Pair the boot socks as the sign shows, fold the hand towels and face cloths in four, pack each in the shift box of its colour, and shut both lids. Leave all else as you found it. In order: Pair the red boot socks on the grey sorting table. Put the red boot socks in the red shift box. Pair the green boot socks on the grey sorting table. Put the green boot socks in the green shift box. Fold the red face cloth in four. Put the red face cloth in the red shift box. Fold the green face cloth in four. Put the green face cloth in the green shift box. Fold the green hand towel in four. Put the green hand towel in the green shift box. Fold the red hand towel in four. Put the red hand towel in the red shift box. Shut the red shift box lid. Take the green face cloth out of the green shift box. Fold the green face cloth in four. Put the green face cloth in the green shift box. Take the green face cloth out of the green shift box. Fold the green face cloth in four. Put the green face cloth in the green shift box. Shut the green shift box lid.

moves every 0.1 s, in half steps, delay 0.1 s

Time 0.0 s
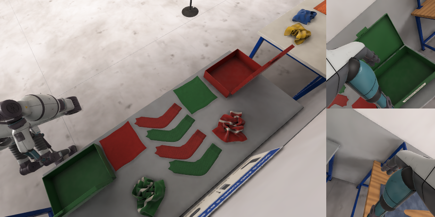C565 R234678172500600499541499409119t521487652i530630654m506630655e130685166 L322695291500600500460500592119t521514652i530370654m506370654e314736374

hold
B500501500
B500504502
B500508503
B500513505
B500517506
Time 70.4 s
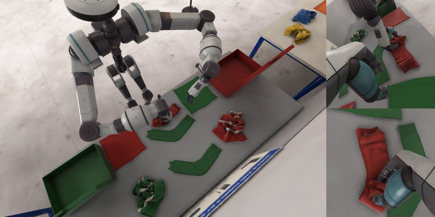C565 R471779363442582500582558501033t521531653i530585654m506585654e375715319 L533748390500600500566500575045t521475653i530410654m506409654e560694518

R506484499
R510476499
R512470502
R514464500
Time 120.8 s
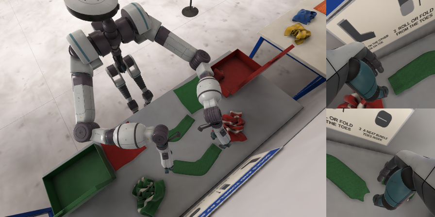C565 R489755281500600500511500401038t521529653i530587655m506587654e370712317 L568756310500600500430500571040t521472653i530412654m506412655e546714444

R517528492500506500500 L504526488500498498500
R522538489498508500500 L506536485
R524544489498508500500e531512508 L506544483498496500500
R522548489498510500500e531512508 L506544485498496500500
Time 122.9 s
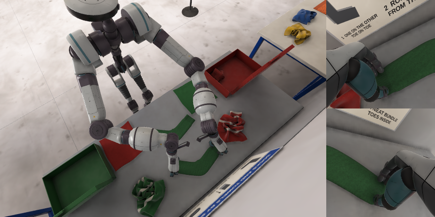C565 R498785276500600497494497400037t521529653i530587655m506587654e385724325 L570785304502600498425503566040t521472653i530412654m506412655e537725438

R500506500 L500506500
R500508500 L500506500
Ri500501500 L500506500
L500508498
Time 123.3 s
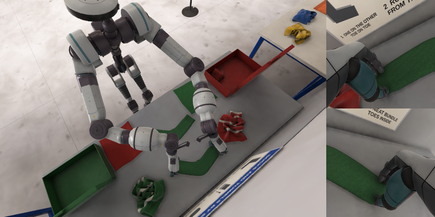C565 R498785276500600497494497400037t521529653i530587654m506587654e386724325 L570786304502600498425503566040t521472653i530412654m506412655e537725438

L502508498
Rt500499501
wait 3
Lt500501501
Rt500498500 Lm500500499
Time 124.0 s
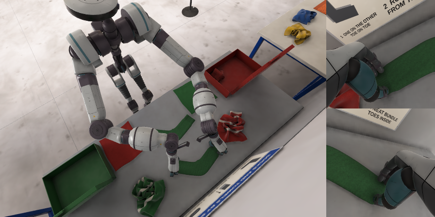C565 R498785276500600498494498400037t521530653i530587654m506587654e386724325 L570786304502600499425502566040t521472653i530412654m506412654e537725437

hold
Rt500503500i500497500m500497500 L500508500t500497500i500502500m500504500
Rt500505500i500496500m500496500 Lt500494500i500504501
Ri500495500m500496500 L502506500
R500506498t500505500i500495500m500495500 L502506498t500494500i500505500m500505500
Rt500506500i500495500m500496500 Lt500494500i500507500m500505500
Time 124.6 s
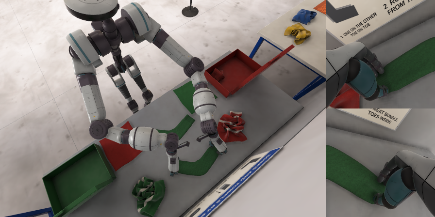C565 R499785276500600498494498400031t521532654i530583655m506584654e386724325 L570786305502600499425502566033t521468654i530415655m506416654e537725437

Ri500495500m500495500 L502508498t500494500i500507500m500505500
R498508498t500506499i500495500m500495500 Lt501494500i500506500m500505500
Rt500506499i500495500m500495500 Lt501493499i500507499m500505500
R500508498t500506499i500495500m500495500 Lt500493499i500507499m500505500
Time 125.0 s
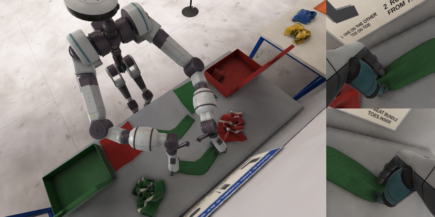C565 R498785276500600497494498400021t521536653i530578655m506578654e385724325 L570786304502600498425502566022t521464654i530423655m506422655e537725437

Ri500495500m500495500 Lt500493499i500506500m500505500
Rt500503500i500494500m500495500 L500506498i500505500m500505500
Rt500503500i500494499m500495500 Lt501495500i500505500m500505500
R500510500t500503500i500493499m500495500 Lt501495500i500506500m500505500
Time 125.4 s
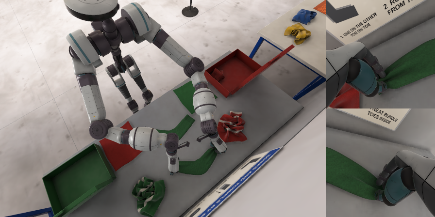C565 R498785276500600497494497400010t521541653i530573655m506572654e386724325 L570786304502600498425502566009t521459653i530430655m506428655e537725437

Rt500504500i500494499m500495500 L500508500t500495500i500506500m500505500
R500508502t500504500i500495500m500495500 Lt500494500i500506500m500505500
Rt500505500i500496500m500495500 Lt500494500i500506499m500505500
Rt500505500i500496500m500495500 Lt500494500m500506500
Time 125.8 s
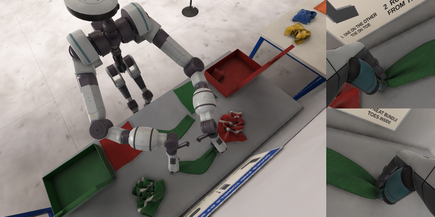C565 R498785276500600497494497400001t521544653i530566655m506566655e386724325 L570786304502600498425503566000t521454654i530435655m506434655e537725438

Rt500505500i500495500m500495500 Lt500492499m500505500
Rt500506500 Lt501490497i499507497m500503498
Rt500503499i500497499m500499499 Lt502478492i499514494m500506496
R500510498t501515495i499490496m501494497 L502508500t504467486i498522490m501509494
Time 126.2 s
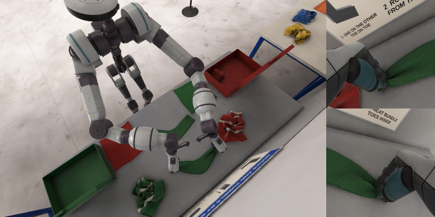C565 R498785276500600497494497400000t521546654i530565655m505562655e386724325 L570786304502600498425503566000t521452654i530437655m506438654e537725437

Rt503527489i499481492m501491495 Lt504465485i498523490m501510495
Rt504536485i498476489m501488494 Lt505470486
Li497521490
Ri495482492
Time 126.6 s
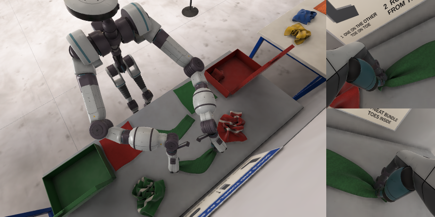C565 R499785276500600497494497400000t521551653i532557653m504560654e386724325 L570786304502600498425503566000t520446652i532440654m506442653e537725438

Ri497484492
hold
hold
Ri498482491
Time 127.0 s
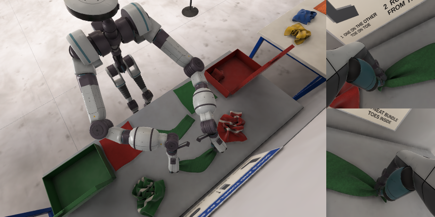C565 R499785276500600497494497400000t519551653i531559654m503560654e386724325 L570786304502600498425503566000t519446652i530438655m506441653e537725438

hold
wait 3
R498498500 L502496500
R498486502 L500484500
R496470503502500500500 L497470504
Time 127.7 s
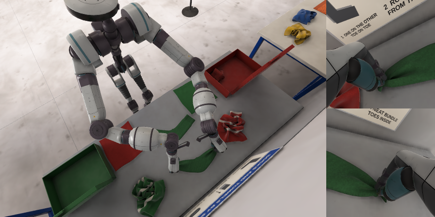C565 R498784276500600497494497400000t519552652i530560654m503560654e385724325 L570784304502600498425503566000t519446652i530438655m506441653e537725438

R495460505 L495458507502502500500
R493456509 L494454511
R492456513 L491456511
R490460517e487482488 L488462515
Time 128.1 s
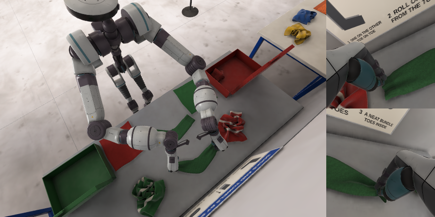C565 R497774278500600498494498400000t519552652i530560654m503560654e383721323 L569775306502600499426502567000t519446652i530438655m506441653e540722440

R487462519 L485462518500500502500
R483466520 L485466522t502502501i500497500m500494502e517488522
R483468524 L483468524
R480470528 L480468528
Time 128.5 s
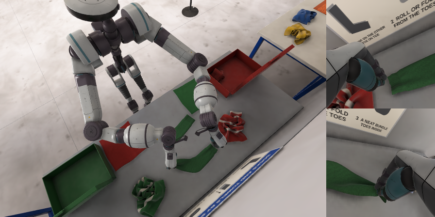C565 R494766282500600498494498400000t519552652i530560654m503560654e379718321 L566767311502600498426503567000t520447653i530435655m506439653e543720445

R480474530 L478476531t502492497i499507497m500500499
R478478531 L476480531t503486495i499511496m500504498
R475480533 L477482533t503484494i499512495
R475488535 L475486535t504482493i499514495m501505498
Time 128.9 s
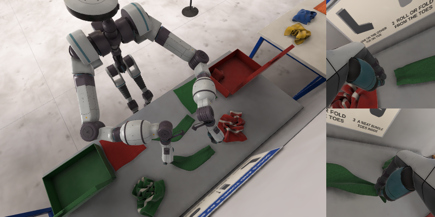C565 R489761289500600497494498400000t519552652i530560654m503560654e374718321 L561762318502600498426502567000t519446652i530436655m505437654e546721451

R475492537e478500497 L475490537t504486495i499511496m501504499
R475494537e478498497 L473494537m501503498
R473494537 L473496537t503490497i499508497m500502499
R473496537 L473496535t503491497i499507497e510498528
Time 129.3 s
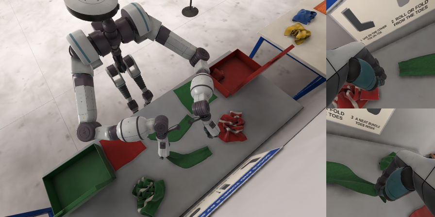C565 R483760297500600498494498400000t519552652i530560654m503560654e369719320 L555760326502600498426502567000t520446653i530436655m506437654e548722458

R473496537 L473496537t503489496i499509496m500503499
R473496537 L475496537t503490497i499508497
R473498537 L475498537t503488496i499509496
R475498537e482502500 L475500537t503489496
